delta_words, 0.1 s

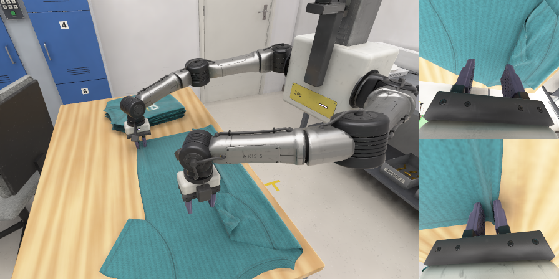R -290 607 819, 1 100 0, -93 1 -36, 19. L -25 500 417, 0 100 0, 93 0 35, 49. Base. Camera 622, 0 58 81, 100 0 0

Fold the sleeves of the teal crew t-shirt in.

R right 3 down 1 away 1 close 2 L right 0 B500500500
